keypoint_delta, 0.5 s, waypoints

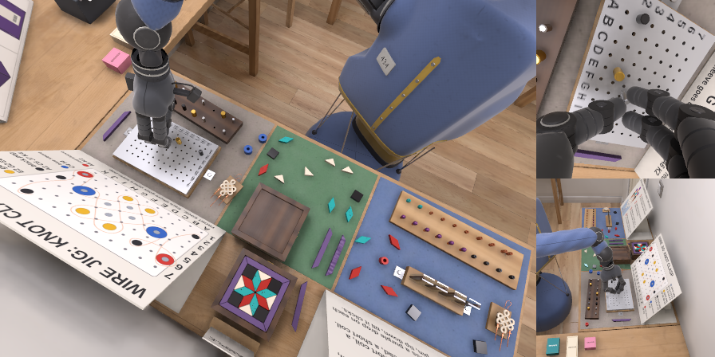R -213 567 309, -18 97 -17, -12 -20 -97, 0, tips 0 -11 176, 15 10 178, -15 7 177. Base. Camera 634, 6 94 34, 100 -6 0

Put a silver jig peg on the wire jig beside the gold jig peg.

R501509498499499498499499498t500503499i500497499m500500500 B500500501
